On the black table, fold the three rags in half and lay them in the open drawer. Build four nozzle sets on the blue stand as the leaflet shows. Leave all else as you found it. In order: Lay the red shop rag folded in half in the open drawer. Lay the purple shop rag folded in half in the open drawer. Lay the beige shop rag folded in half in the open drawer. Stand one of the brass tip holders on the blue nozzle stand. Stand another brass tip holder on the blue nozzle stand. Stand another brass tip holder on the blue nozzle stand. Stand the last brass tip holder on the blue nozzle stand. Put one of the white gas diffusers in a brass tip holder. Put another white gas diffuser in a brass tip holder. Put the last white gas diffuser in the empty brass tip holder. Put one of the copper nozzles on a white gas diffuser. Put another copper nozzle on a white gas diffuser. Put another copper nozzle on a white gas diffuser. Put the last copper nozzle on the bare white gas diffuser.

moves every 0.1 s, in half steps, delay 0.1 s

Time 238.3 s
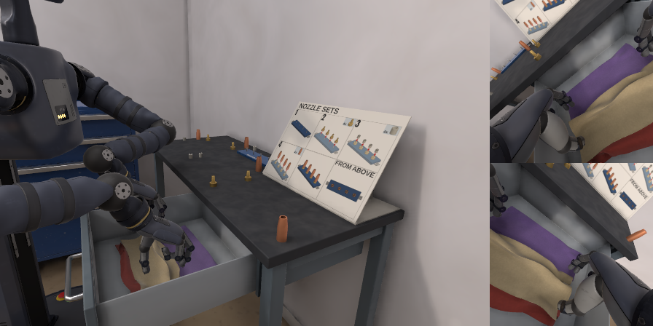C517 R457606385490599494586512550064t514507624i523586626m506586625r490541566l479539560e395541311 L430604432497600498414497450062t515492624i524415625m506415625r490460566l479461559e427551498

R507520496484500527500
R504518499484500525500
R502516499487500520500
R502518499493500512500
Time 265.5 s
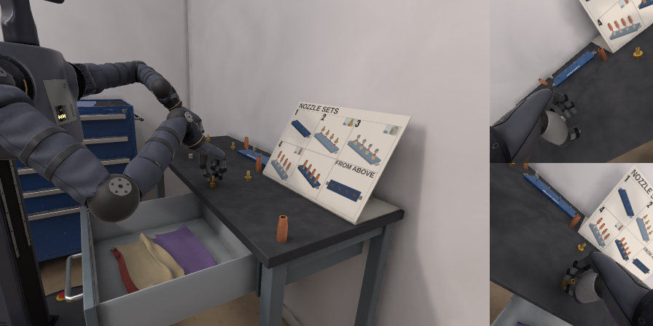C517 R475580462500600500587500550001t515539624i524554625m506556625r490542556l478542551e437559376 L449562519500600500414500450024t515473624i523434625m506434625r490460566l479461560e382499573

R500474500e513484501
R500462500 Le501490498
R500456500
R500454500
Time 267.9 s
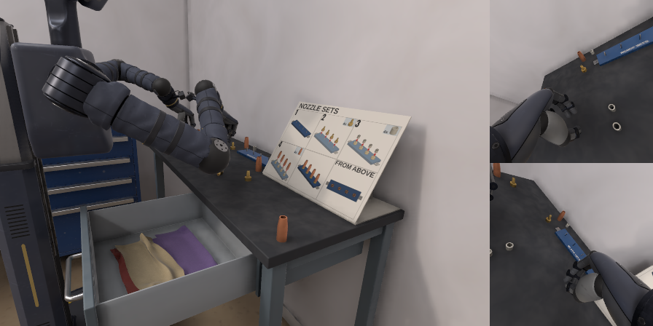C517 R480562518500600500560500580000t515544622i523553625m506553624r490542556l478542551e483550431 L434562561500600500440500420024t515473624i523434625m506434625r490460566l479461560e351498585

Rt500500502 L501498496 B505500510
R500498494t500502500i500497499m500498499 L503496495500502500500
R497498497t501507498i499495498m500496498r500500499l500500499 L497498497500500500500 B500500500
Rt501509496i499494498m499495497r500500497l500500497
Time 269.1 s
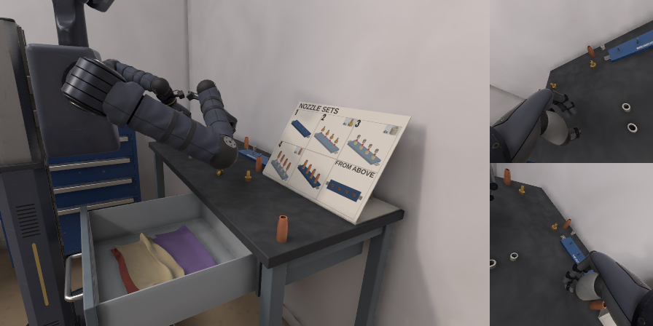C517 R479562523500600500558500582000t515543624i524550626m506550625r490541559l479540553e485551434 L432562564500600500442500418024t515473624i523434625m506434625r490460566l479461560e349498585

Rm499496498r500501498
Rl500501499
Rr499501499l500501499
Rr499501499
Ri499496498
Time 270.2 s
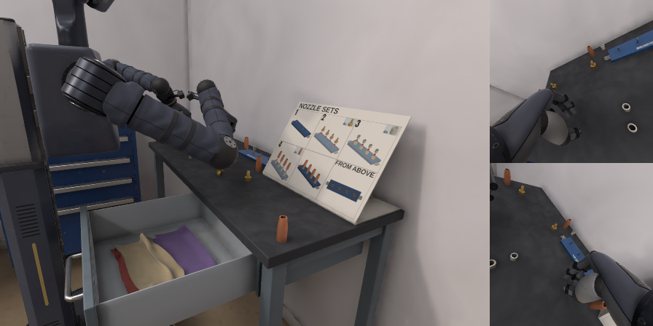C517 R479562523500600500558500582019t515524627i525578630m504538602r490542557l478541551e485551434 L432562564500600500442500418024t515473624i523434625m506434625r490460566l479461560e349498585

Rt501474496i494520495m501506481l501499507
Rt501488497i496510496m501503494r500500504
Rm501501498r500500502
Rt500498500m501500499l500500501
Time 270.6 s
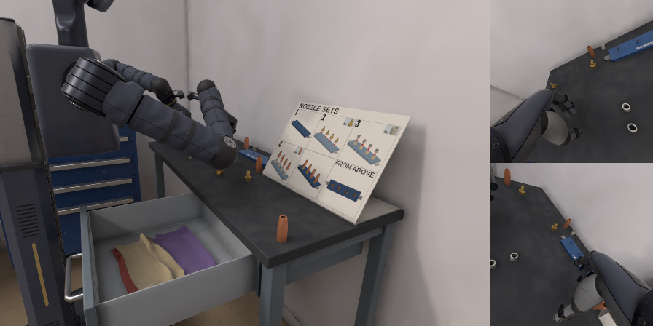C517 R479562523500600500558500582070t515488623i516603625m505544575r490540565l479539559e485551434 L432562564500600500442500418024t515473624i523434625m506434625r490460566l479461560e349498585

Rt500510502i499495501
R501500496502504501500t500512502i499488501
R499500490502510501500t500515501
R500500484505514503500
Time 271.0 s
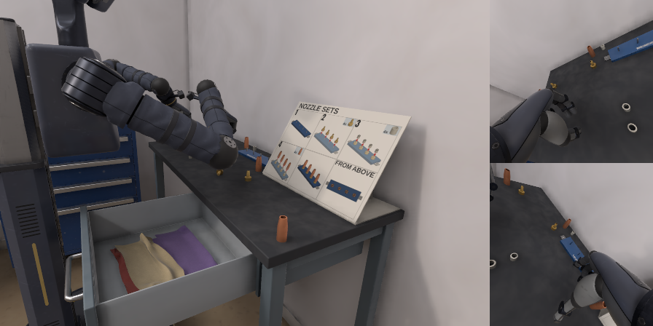C517 R479562522499600501559500580057t515496625i515593627m506544575r490540566l478539559e485551433 L432562564500600500442500418024t515473624i523434625m506434625r490460566l479461560e349498585

R499500482507518504500i500494499
R501502479507520504500t500504498i500492499
R501502479507518504500t500510500i500491500
R501502479507518504500t500513500i500489500
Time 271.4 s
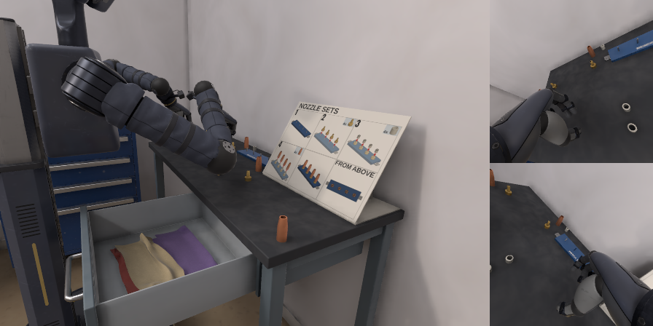C517 R479562518497600506569498572043t515505624i515584625m506544575r490540566l478539559e484554430 L432562564500600500442500418024t515473624i523434625m506434625r490460566l479461560e349498585

R499502480505520505500t500512500i500490500
R499502482505520505500t500509500i500495500
R499502482507518504500t500499500i500497499
R501502481507518504500t501503500i501492499m500500498r500500499l501500499
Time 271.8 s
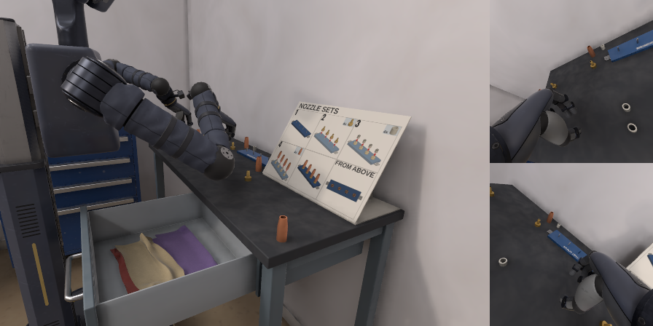C517 R479562514495599512579497561025t515519624i515574626m506543574r490540566l478539559e482558427 L432562564500600500442500418024t515473624i523434625m506434625r490460566l479461560e349498585

R501504479505520505500t500499500i500498500m501500500r500500501l501500500
R499504482507520504500t500505500i500496500m500500499r501500500
R499504482507520504500t500502500i500502500m500500501r500500501l500500501
R499504482507518504500t500502500i500502500
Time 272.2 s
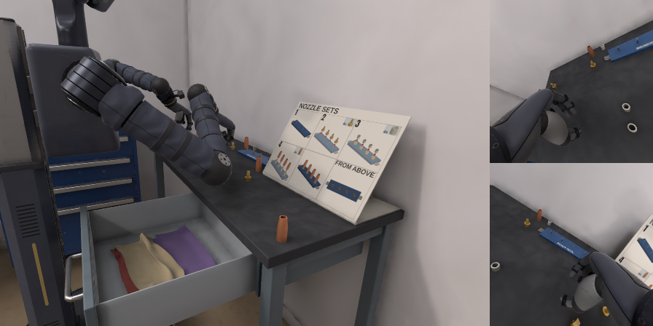C517 R479563511494598518587496549022t515520624i515570625m506543573r490540566l479539559e480561424 L432562564500600500442500418024t515473624i523434625m506434625r490460566l479461560e349498585

R501504479505518503500
R501504481505520503500
R501504481507520504500
R499506482507518504500
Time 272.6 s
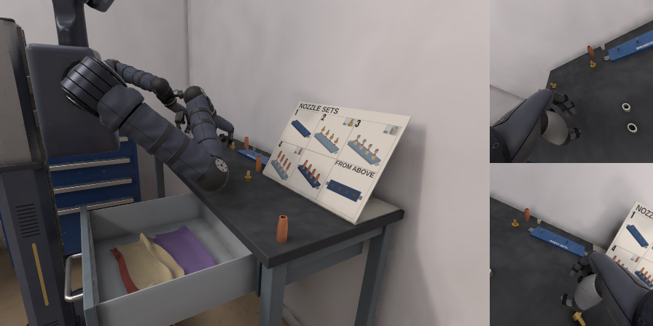C517 R479564507494597524593497536022t515521624i515572625m506543574r490540566l479539560e478564422 L432562564500600500442500418024t515473624i523434625m506434625r490460566l479461560e349498585

R499506482507520504500
R499504482507520504500
R500504484507518504500e494508491
R499506482505518505500e495508489
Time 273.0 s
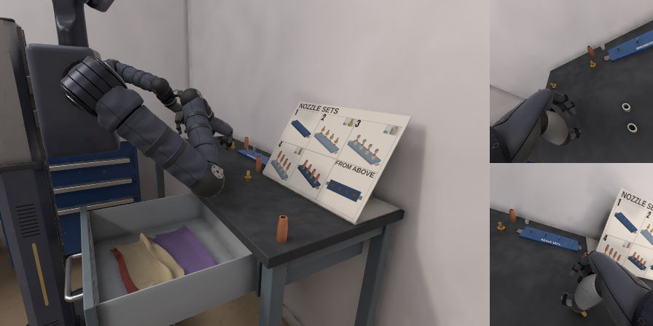C517 R479565503495595530597498522022t515521624i515572625m506543574r490540566l479539560e476567420 L432562564500600500442500418024t515473624i523434625m506434625r490460566l479461560e349498585

R499506482505518505500
R501506481507516502500
R499508482509514502500
R500510484511510501500
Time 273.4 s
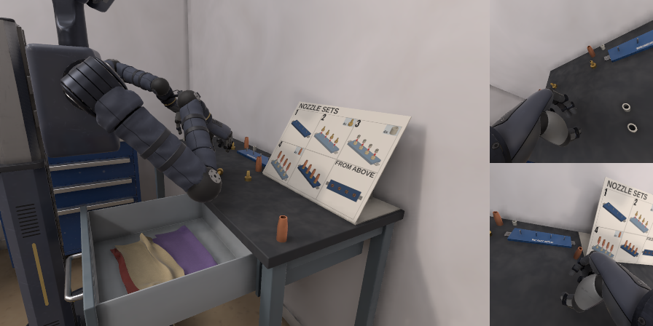C517 R479566499497594535599500510022t515521624i515572625m506543574r490540566l479539560e474569417 L432562564500600500442500418024t515473624i523434625m506434625r490460566l479461560e349498585

R500510484510508499500
R499512482508510500500
R499514482508510500500
R502514483510508499500
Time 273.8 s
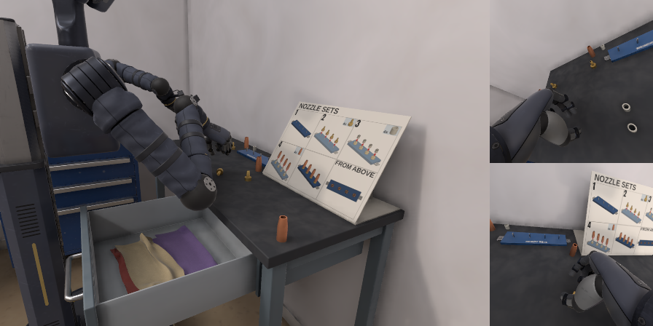C517 R479568496499591542600499503022t515521624i515572625m506543574r490540566l479539560e471572411 L432562564500600500442500418024t515473624i523434625m506434625r490460566l479461560e349498585

R502516483511508501500
R500518484511510501500
R500518484510510499500
R500518484508508500500
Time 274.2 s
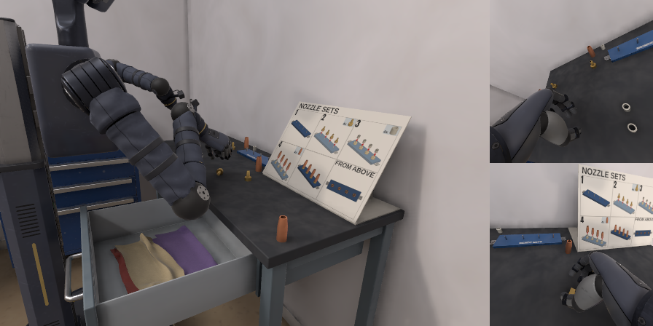C517 R479572493502587549600500496022t515521624i515572625m506543574r490540566l479539560e467575404 L432562564500600500442500418024t515473624i523434625m506434625r490460566l479461560e349498585

R500516485508508500500
R501514487508508500500
R499510490
R501504496502502499500
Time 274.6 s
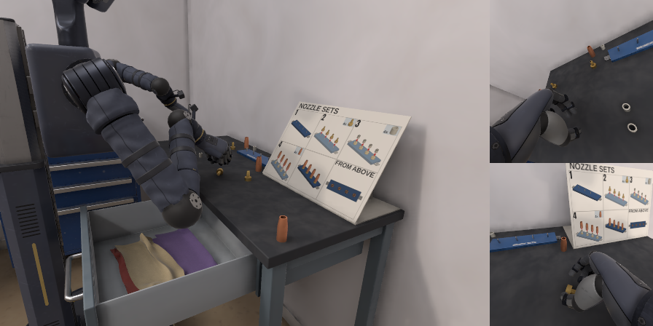C517 R479575490505584554600500490022t515521624i515572625m506543574r490540566l479539560e464577398 L432562564500600500442500418024t515473624i523434625m506434625r490460566l479461560e349498585

hold
hold
R498502501
R500510500
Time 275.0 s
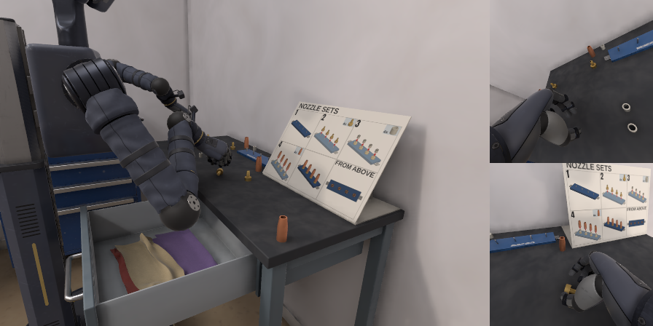C517 R480575490506584554599500490022t515521624i515572625m506543574r490540566l479539560e464577398 L432562564500600500442500418024t515473624i523434625m506434625r490460566l479461560e349498585

R500520500e498498484
R500526500500498500500e497498482
R500524500
R500524500500498500500
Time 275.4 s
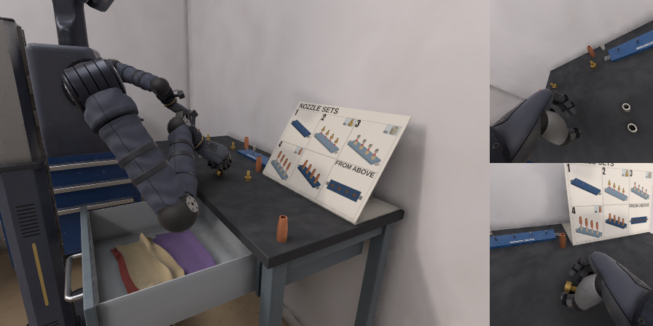C517 R480580490505584554600500491022t515521624i515572625m506543574r490540566l479539560e463577395 L432562564500600500442500418024t515473624i523434625m506434625r490460566l479461560e349498585

R500522500
R500514500
hold
hold
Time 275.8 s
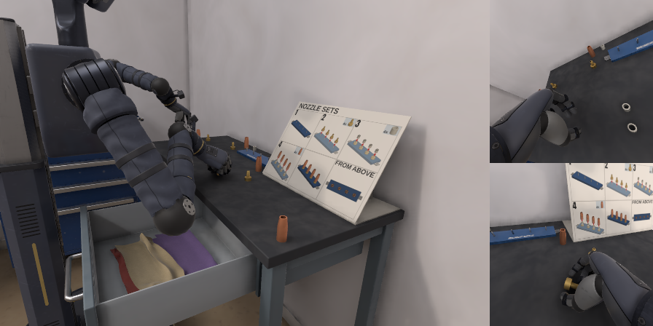C517 R480583490505584554600500491022t515521624i515572625m506543574r490540566l479539560e462577393 L432562564500600500442500418024t515473624i523434625m506434625r490460566l479461560e349498585

hold
Rt500505500i500496500
R500500500
Rt500505500i500496500
Rt500504500i500496500
Rt500504500i500496500
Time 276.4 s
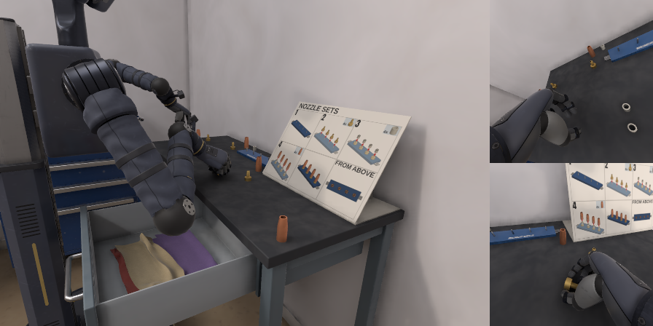C517 R480583490505584554600500491015t515526624i516569625m506543574r490540566l479539560e462577393 L432562564500600500442500418024t515473624i523434625m506434625r490460566l479461560e349498585

Rt500504500i500496500
Rt500504500i500495500
Rt499500500i500495500
Rt500501500i500499500
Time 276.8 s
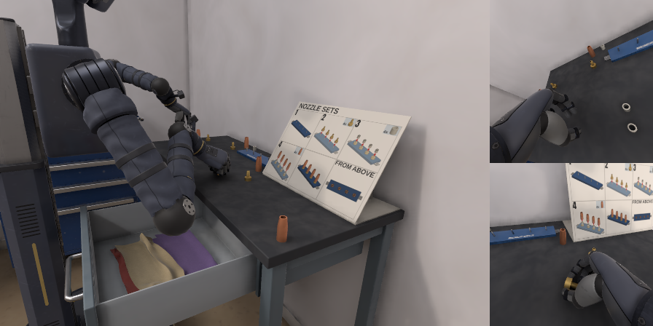C517 R480583490505584554600500491009t515530625i516565626m506543574r490540566l479539560e462577393 L432562564500600500442500418024t515473624i523434625m506434625r490460566l479461560e349498585

Rt500506498i500495498m500500499r500500499l500500499
Rt501512497i501491497m500500497r500500497l501500497
Rt501514496i501488496
Rm500500497r500500497
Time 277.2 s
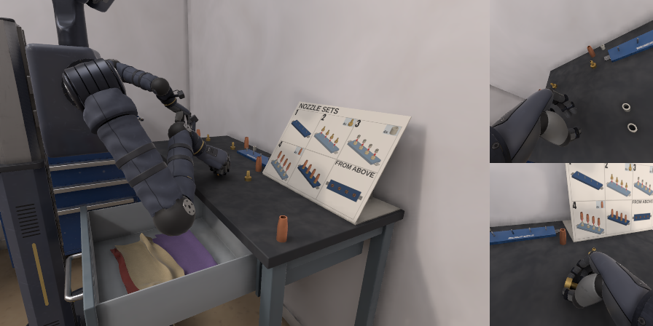C517 R480583490505584554600500491008t515531624i515563625m506544572r490540564l479539558e462577393 L432562564500600500442500418024t515473624i523434625m506434625r490460566l479461560e349498585

Ri502488496m500500497r500500497l501500497
Rm500500497
Rm500500497r500500497
Rm500500497r500501497l500500498
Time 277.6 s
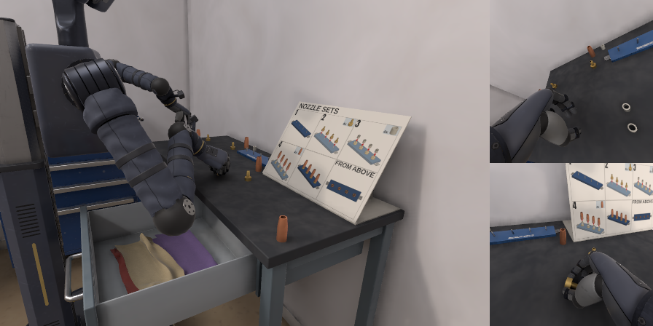C517 R480583490505584554600500491007t515531624i515563625m506544569r490540561l479539555e462577393 L432562564500600500442500418024t515473624i523434625m506434625r490460566l479461560e349498585

hold
Rm500500497r500501497l500501498
hold
Rm500500497r500501498
Rm500501498l500501499
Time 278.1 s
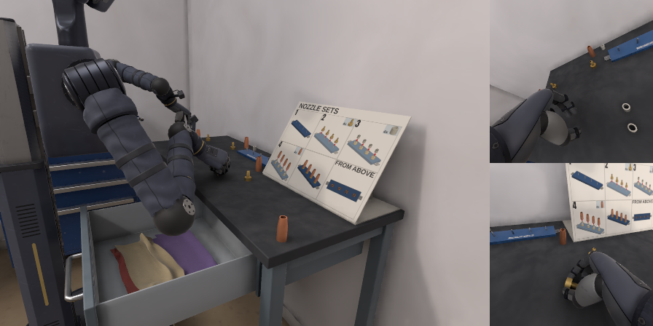C517 R480583490505584554600500491007t515531624i516563625m507544564r490541557l479540552e462577393 L432562564500600500442500418024t515473624i523434625m506434625r490460566l479461560e349498585

hold
Rm500501499r500501499l500501499e518486497
Re546466494
Re564450494
Re565444497
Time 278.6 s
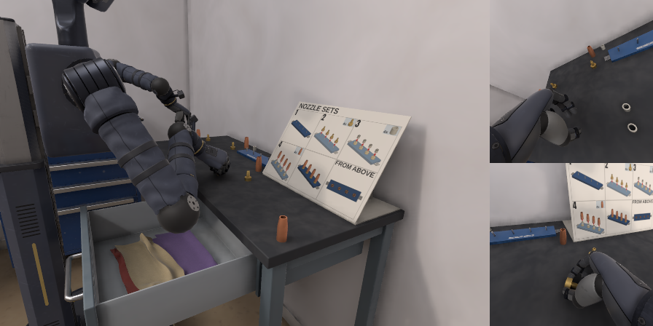C517 R479583490505584554600500491008t515531624i516563625m507545563r490542556l478541551e470571392 L432562564500600500442500418024t515473624i523434625m506434625r490460566l479461560e349498585

R500498500e562442500
Re559440505
Re553440507
Re550438508
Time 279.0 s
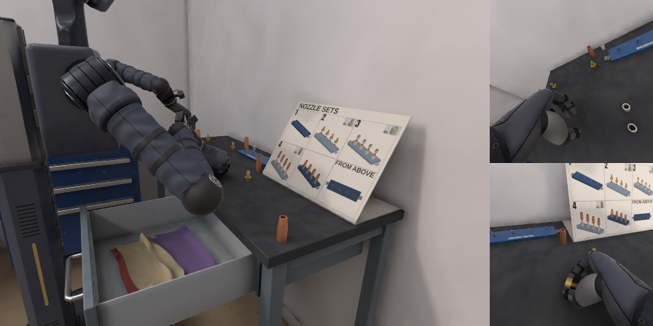C517 R479583490505584554600499491008t515531624i516563625m507545563r490542556l478541551e482559393 L432562564500600500442500418024t515473624i523434625m506434625r490460566l479461560e349498585

Re546438511
Re543438514
Re539436517
Re536434520
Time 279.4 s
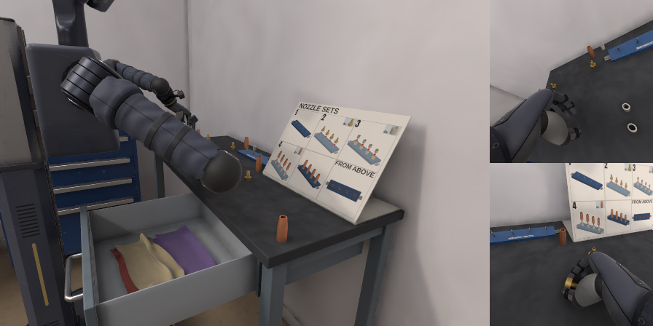C517 R479583490505584554600500491008t515531624i516563625m507545563r490542556l478541551e491546396 L432562564500600500442500418024t515473624i523434625m506434625r490460566l479461560e349498585

Re533434523
Re529432525
Re526432528
Re522432529
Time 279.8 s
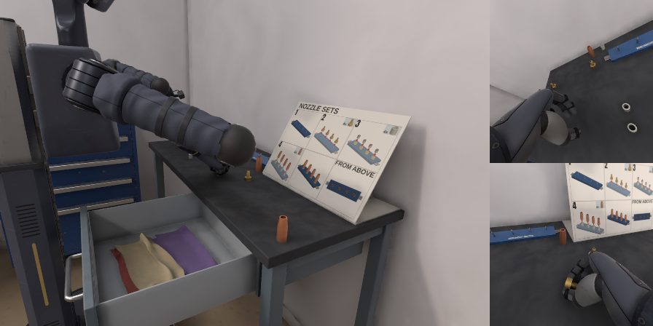C517 R480583490505584554600500491008t515531624i516563625m507545563r490542556l478541551e497532401 L432562564500600500442500418024t515473624i523434625m506434625r490460566l479461560e349498585

R501496502e516440529
R502488501494500502500e510454522
R502482506488500501500e506474521
R503478510482500501500e505474528
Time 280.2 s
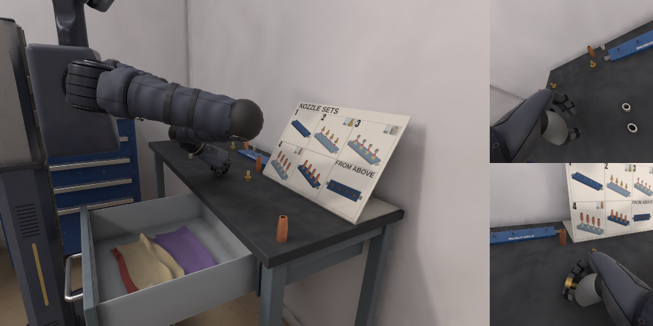C517 R480582490505585552600500491008t515531624i516563625m507545563r490542556l478541551e499522407 L432562564500600500442500418024t515473624i523434625m506434625r490460566l479461560e349498585

R505482511476500502500
R504486515472500503500
R505490517471500501500
R506492517471498501500e496474549
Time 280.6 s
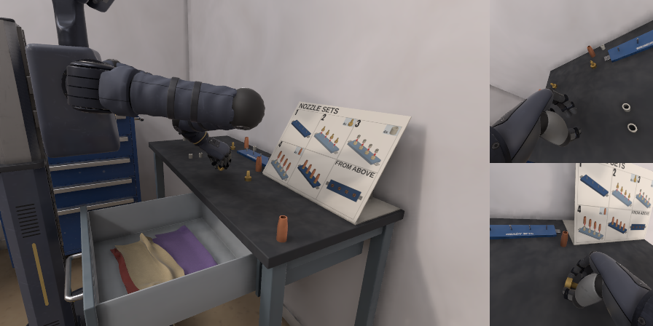C517 R481578492503593536600500491008t515531624i516563625m507545563r490542556l478541551e500517415 L432562564500600500442500418024t515473624i523434625m506434625r490460566l479461560e349498585

R506494517469500502500e495466553
R507494519469500502500e493468553
R507496519469500502500
R507496519469500502500
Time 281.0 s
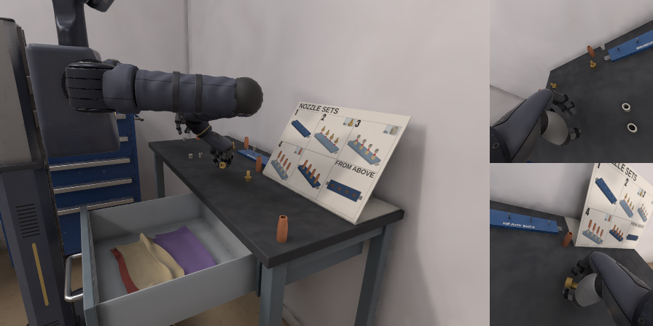C517 R482578495501599515600500492008t515531624i516563625m507545563r490542556l478541551e499511426 L432562564500600500442500418024t515473624i523434625m506434625r490460566l479461560e349498585

R508496516469500502500
R506498517469500502500e484480550
R507498519471500501500e481470553
R507498519471500501500e477468556
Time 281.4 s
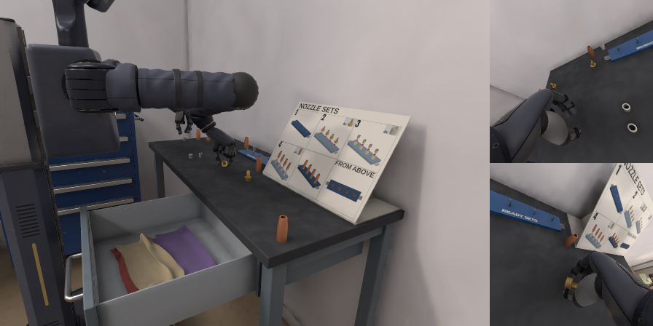C517 R484577498499600492600500492008t515531624i516563625m507545563r490542556l478541551e495507437 L432561564500600500442500418024t515473624i523434625m506434625r490460566l479461560e349498585

R505500517469500502500
R505500517471500501500
R504508515471500501500
R506506517471500501500
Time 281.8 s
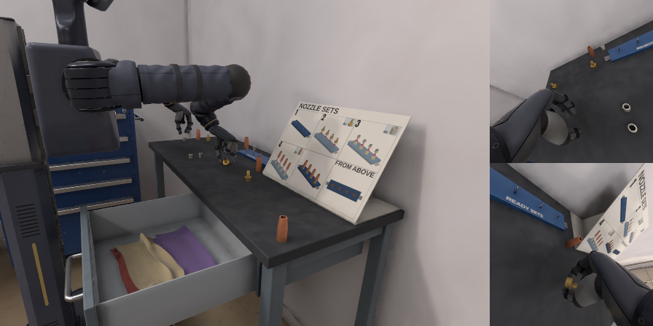C517 R485577501497595469600500491008t515531624i516563625m507545563r490542556l478541551e490505448 L432562564500600500442500418024t515473624i523434625m506434625r490460566l479461560e349497585

R505506519469500502500
R505506517469500502500e469522547
R505508517471500501500e466528546
R504512515471498501500e467534540
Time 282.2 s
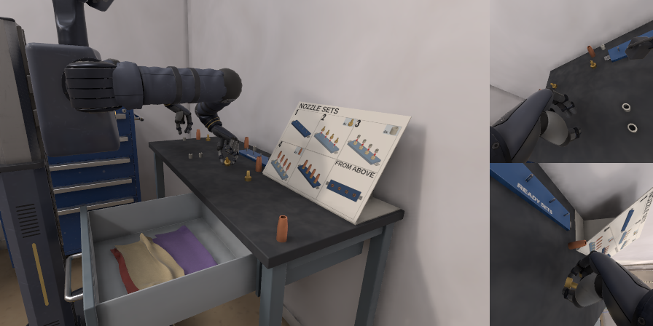C517 R486578504496587451600500491008t515531624i516563625m507545563r490542556l478541551e484510458 L432562564500600500442500418024t515473624i523434625m506434625r490460566l479461560e349498585

R504512515471498501500e462528543
R504514515471500501500e453516549
R504512515473500501500e450510548
R501508512480500501500e458508538
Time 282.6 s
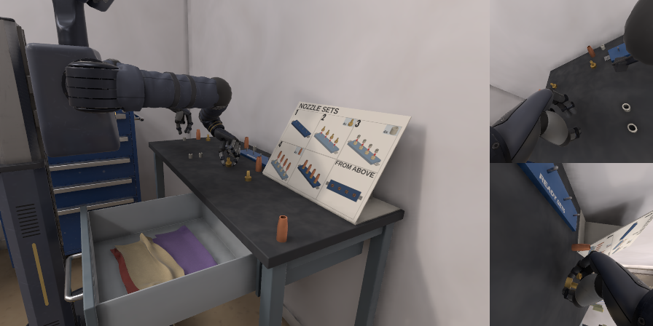C517 R487581507494574433600500491008t515531624i516563625m507545563r490542556l478541551e474514469 L432562564500600500442500418024t515473624i523434625m506434625r490460566l479461560e349498585

R500506506488500501500e472506526
R501502502
R502500499
hold
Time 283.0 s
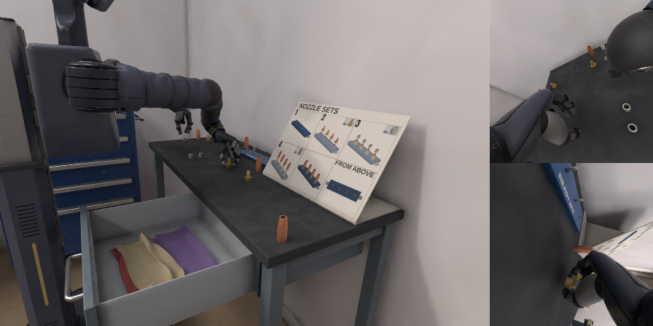C517 R487582508493568427600500491008t515531624i516563625m507545563r490542556l478541551e471515472 L432562564500600500442500418024t515473624i523434625m506434625r490460566l479461560e349498585

hold
R500504500
R500508500
R500510500
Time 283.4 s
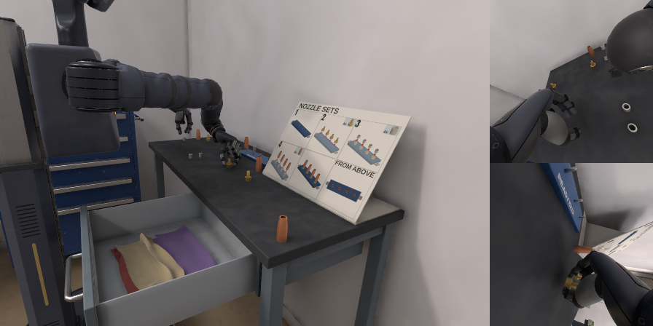C517 R487582508494569428600500492008t515531624i516563625m507545563r490542556l478541551e471515472 L432562564500600500442500418024t515473624i523434625m506434625r490460566l479461560e349498585

R500508500498500501500
hold
R498502499
hold
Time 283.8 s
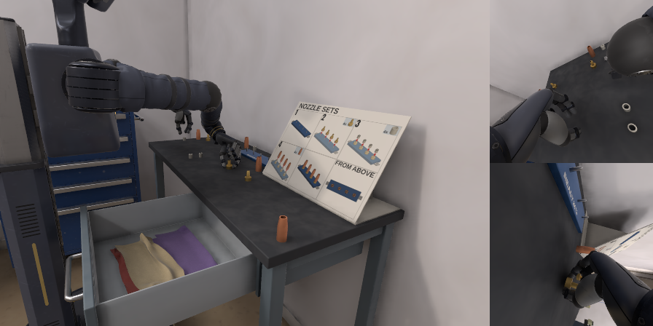C517 R487584508493568427600500492008t515531624i516563625m507545563r490542556l478541551e470516472 L432562564500600500442500418024t515473624i523434625m506434625r490460566l479461560e349498585

hold
Rt501510497i501492498
Rt500503499i500497499
Rt500499500i500501500
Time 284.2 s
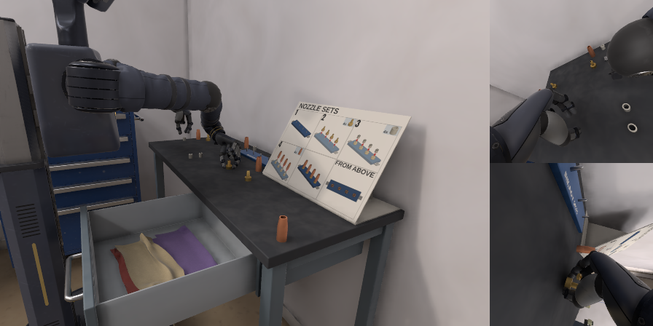C517 R487584508493568427600500492008t515531624i515564625m507545563r490542556l478541551e470516472 L432562564500600500442500418024t515473624i523434625m506434625r490460566l479461560e349498585

Rt500498500i500502500
Rt500497500i500503500
Rt500496500i500504500
Rt500492500i500507500m500499505r500500503l500500503
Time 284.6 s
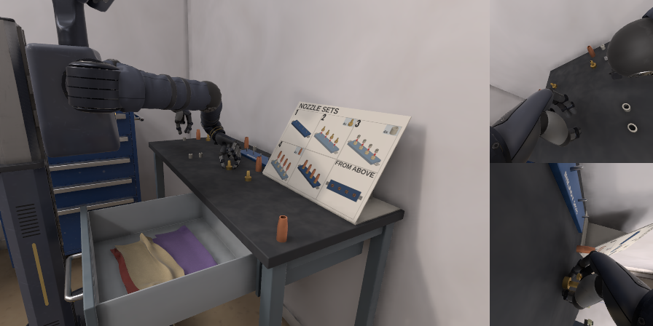C517 R487584508493568427600500492013t515527624i515567625m507545563r490542556l478541551e470516472 L432562564500600500442500418024t515473624i523434625m506434625r490460566l479461560e349498585

Rm500499506r500499504l500499503
Rt500495500m500500507r500498507l501498506
Rm500500506l500499504
Rm500500505r499500504l500500503
